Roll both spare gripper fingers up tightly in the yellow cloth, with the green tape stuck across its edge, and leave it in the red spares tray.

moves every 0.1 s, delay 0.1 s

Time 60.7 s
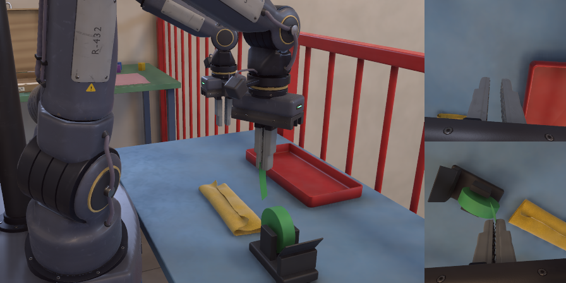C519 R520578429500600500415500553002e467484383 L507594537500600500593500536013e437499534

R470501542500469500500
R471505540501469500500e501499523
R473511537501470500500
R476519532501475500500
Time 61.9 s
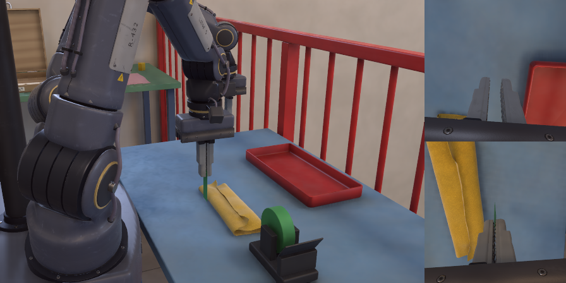C519 R496599464500600500406500466002e473487411 L506594537500600500593500536013e437499534

hold
R500500499
R503509500
R508517501
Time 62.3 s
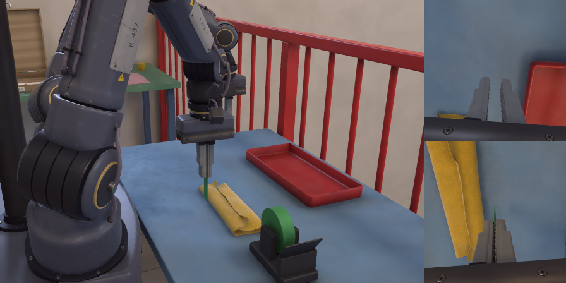C519 R496599465500600500406500466002e473487411 L506594537500600500593500536013e437499534

R512516503
R515509504
R517505505
R518503506
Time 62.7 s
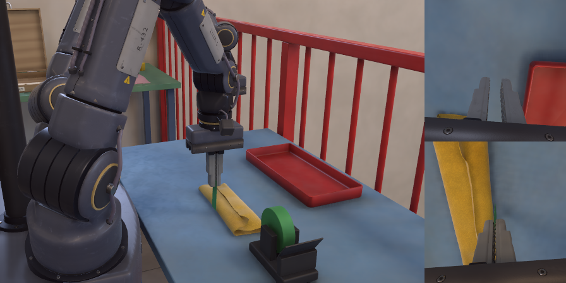C519 R501605466500600500406500466002e477490417 L507594537500600500593500536013e437499534

R519503506
R519505506
R518509506
R516514505e511511514
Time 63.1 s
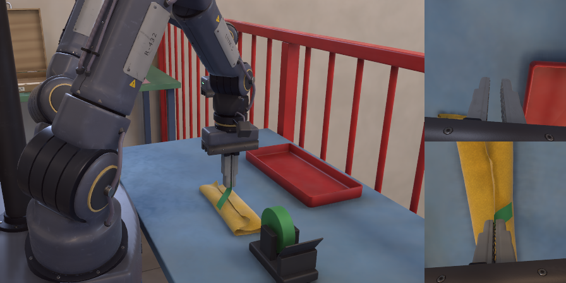C519 R510607469500600500406500466002e482493420 L506594537500600500593500536013e437499534

R512517504e510511515
R508519502e510511514
R505518501
R502515499500500500515
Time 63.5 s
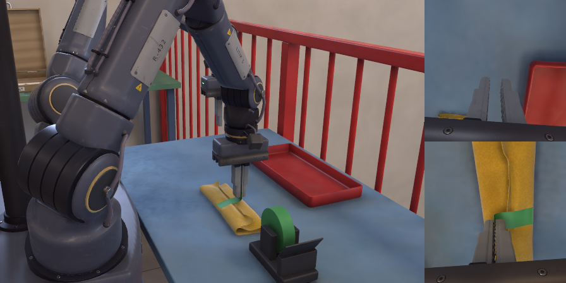C519 R514615471500600500406500466002e486497426 L506594537500600500593500536013e437499534

R501507500501500500507
R502502500501500500514
R504501500
R504499501500499500511
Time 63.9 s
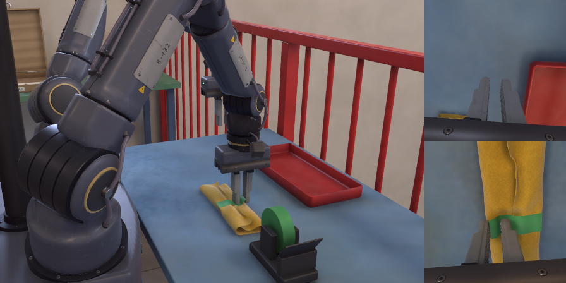C519 R516618471500600500406500466007e489499428 L506594537500600500593500536013e437499534

R504499501
R503500501
R502500500
R500498499
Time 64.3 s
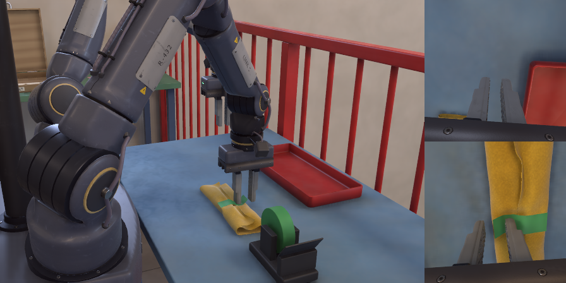C519 R517618472500600500406500465024e490500428 L506594537500600500593500536013e437499534

R499491498
R496484498
R489484495
R481490492
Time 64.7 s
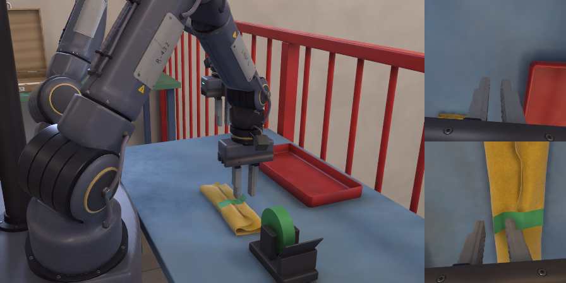C519 R517614472500600500406500465024e488498426 L507594537500600500593500536013e437499534

R481499493
R485508494
R492514496
R497514498
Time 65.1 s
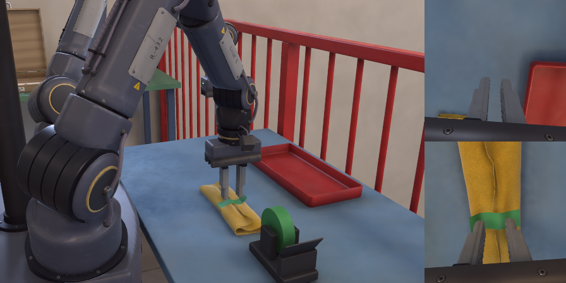C519 R510614469500600500406500465024e485496424 L506594537500600500593500536013e437499534

R499508499
R499503499
hold
hold
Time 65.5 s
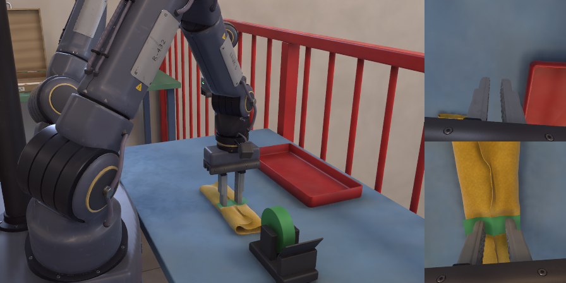C519 R509617469500600500406500465024e486497426 L506594537500600500593500536013e437499534

hold
R499496499
R498493498500500500533
R495493498
R493495497500500499539
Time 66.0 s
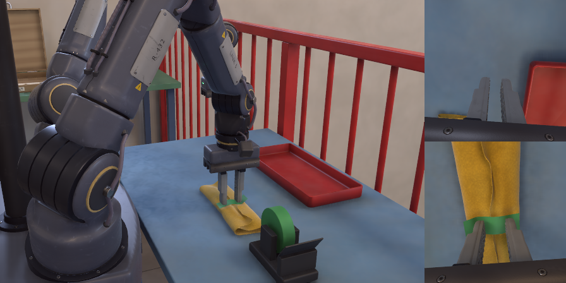C519 R509616469500600500406500465024e485496426 L507594537500600500593500536013e437499534

R495497497
hold
R499499499
hold
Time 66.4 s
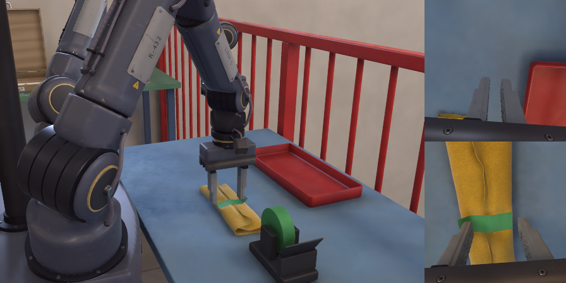C519 R507615468500600500406500465061e484495425 L506594537500600500593500536013e437499534

hold
R500500499
R503504500
R505509501
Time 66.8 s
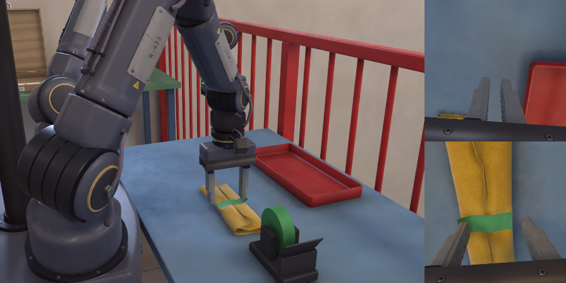C519 R508615468500600500406500465063e484495425 L506594537500600500593500536013e437499534

R504512501
R501511500
R499507499
hold
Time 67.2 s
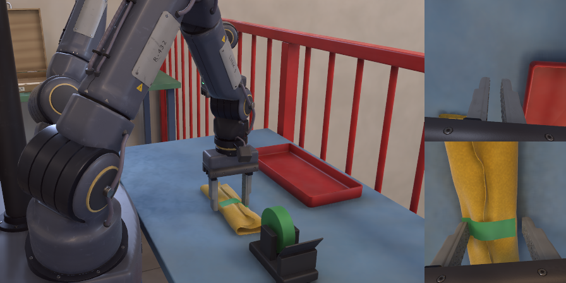C519 R509620469500600500406500465063e486498428 L507594537500600500593500536013e437499534

hold
R499501498500500501494
hold
hold
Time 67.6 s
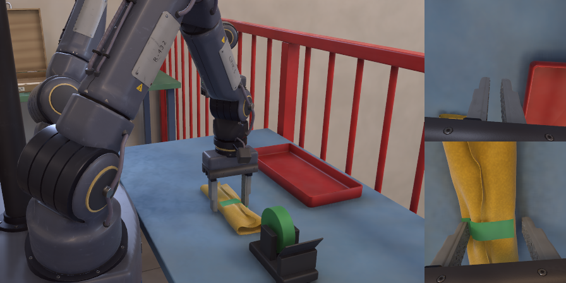C519 R509620469500600500406500465063e486498428 L506594537500600500593500536013e437499534

hold
hold
R500500499500501500494
hold
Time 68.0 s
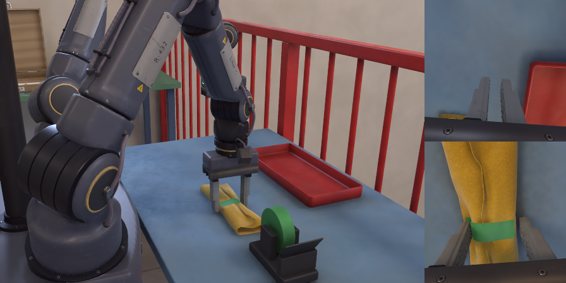C519 R509620469500600500406500465051e487498428 L507594537500600500593500536013e437499534

R499499499500500500494
hold
R499500499500500500494
hold
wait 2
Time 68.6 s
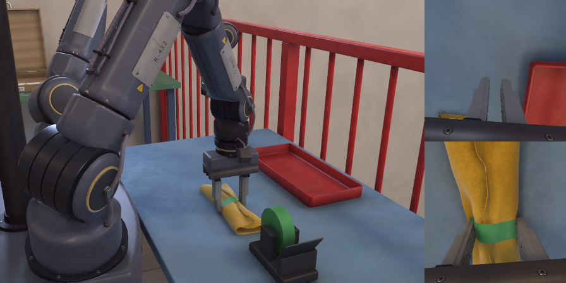C519 R509620469500600500406501466047e486498428 L506594537500600500593500536013e437499534

hold
R498489498
R499478499
R502469502500500500504
R506467505e491491488
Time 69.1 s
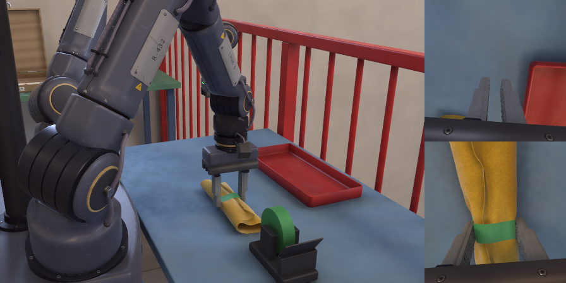C519 R509616469500600500406500465046e485496425 L507594537500600500593500536013e437499534

R515473515e498498499
R525482525500499500500e508508511
R534492533e516518521
R537497536e519524525
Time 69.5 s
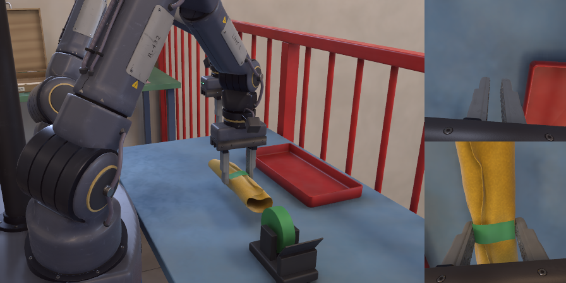C519 R515605475500600500406500465046e484495424 L506594537500600500593500536013e437499534

R538499537501499500500e520527527
R538499537e520530526
R539499537501499499500
R538499536
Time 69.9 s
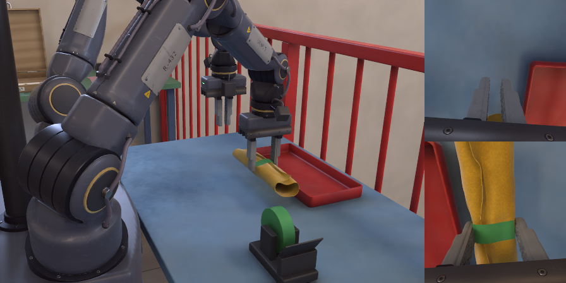C519 R531605491499600500407499464046e492506435 L506594537500600500593500536013e437499534

R535498534
R531498530
R523498522501499499500
R514498514
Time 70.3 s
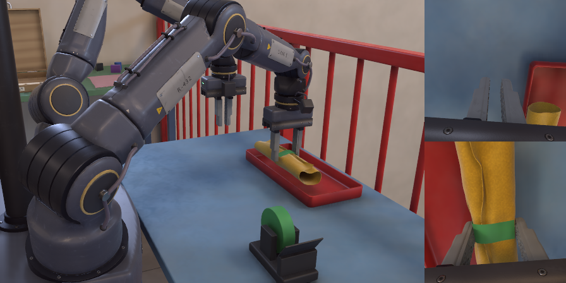C519 R545605505499600500407499463046e500523446 L506594537500600500593500536013e437499534

R506498506
hold
R500498499500500500500
hold
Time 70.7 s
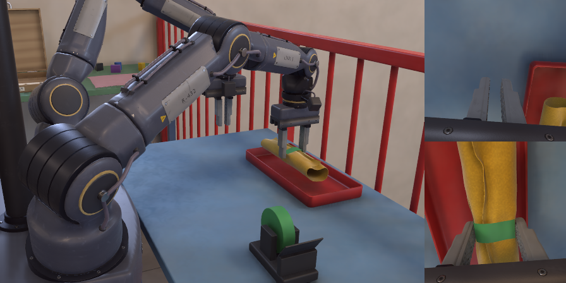C519 R549605509500600500407500462046e502529449 L506594537500600500593500536013e437499534

hold
hold
hold
R499498498
R499498497
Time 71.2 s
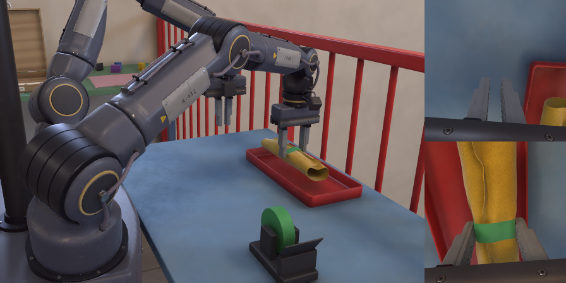C519 R549605509500600500407500462046e502529449 L506594537500600500593500536013e437499534

hold
hold
hold
R502506500
R505514501
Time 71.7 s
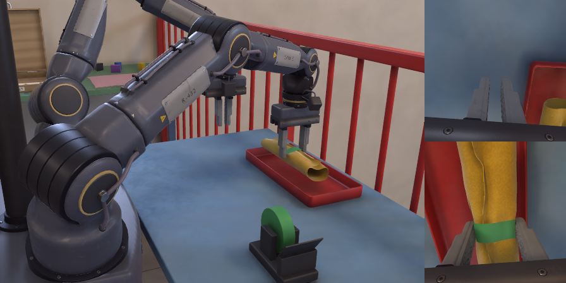C519 R549605509500600500407500462046e502529449 L506594537500600500593500536013e437499534

R505518501
R504518501
R502517500
R501515499
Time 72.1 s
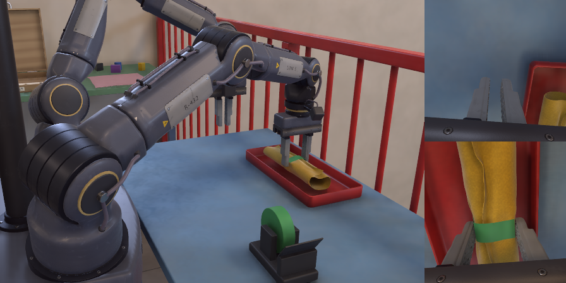C519 R551612510500600500407500462046e503534450 L507594537500600500593500536013e437499534

R500514498
R499512498
R499507499
hold
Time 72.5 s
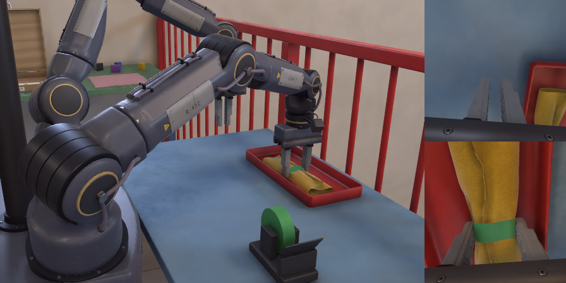C519 R552618510500600500407500462046e504538451 L506594537500600500593500536013e437499534

hold
hold
R499500498500499500520
hold
hold
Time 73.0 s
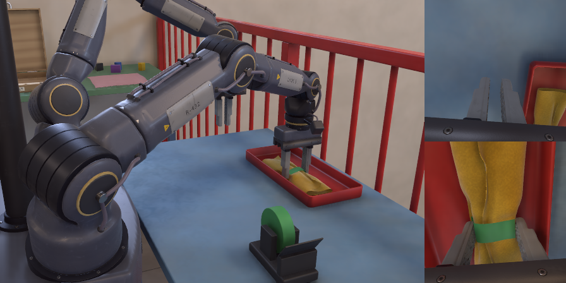C519 R552619510500600500408500462046e504538451 L506594537500600500593500536013e437499534

R499500499
hold
hold
R499497498
R498488498
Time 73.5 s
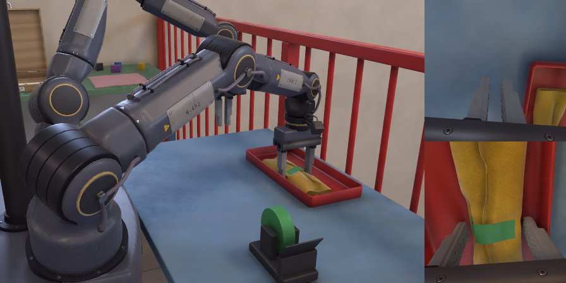C519 R552619510500600500408500461066e504538451 L506594537500600500593500536013e437499534

R497477498
R494468497
R490465495
R481464492
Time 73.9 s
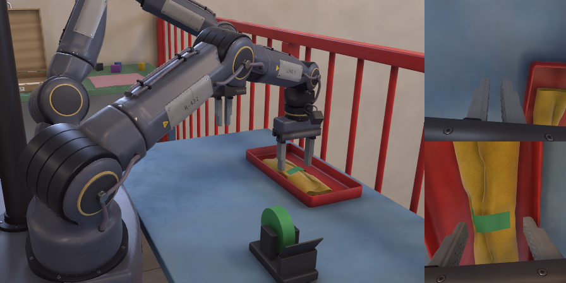C519 R551611510500600500408500462066e503533450 L506594537500600500593500536013e437499534

R473463489
R469465487
R468466487
R474474490
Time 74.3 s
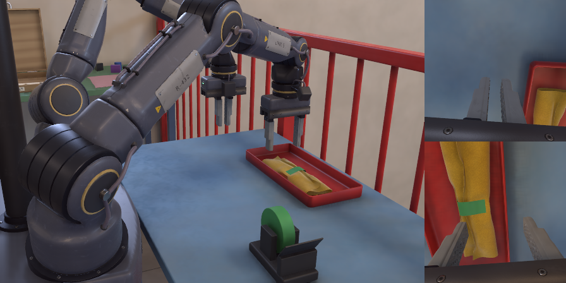C519 R541597506500600500408501461066e497517444 L506594537500600500593500536013e437499534

R482483493
R491491495
hold
R499499499
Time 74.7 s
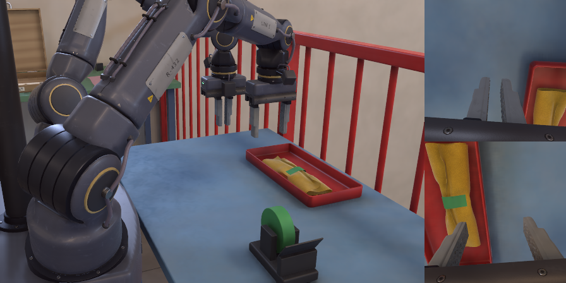C519 R533589503500600500408500462066e492509439 L506594537500600500593500536013e437499534

hold
hold
hold
hold
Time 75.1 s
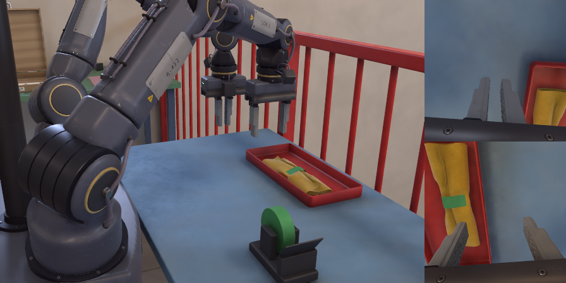C519 R533589503500600500408500462066e492509439 L506594537500600500593500536013e437499534

hold
hold
hold
hold
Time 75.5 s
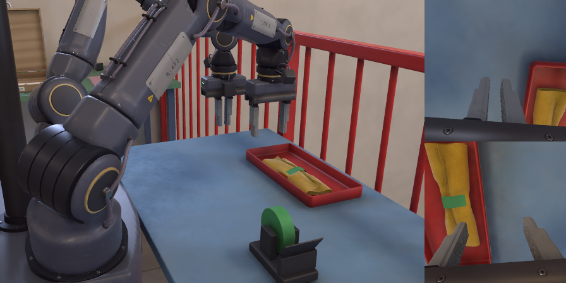C519 R533589503500600500408500462066e492509439 L506594537500600500593500536013e437499534

hold
hold
hold
hold
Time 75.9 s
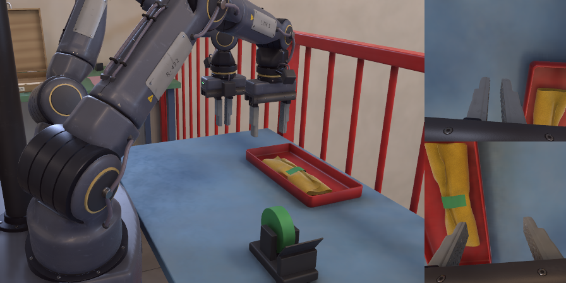C519 R533589503500600500408500462066e492509439 L506594537500600500593500536013e437499534

done
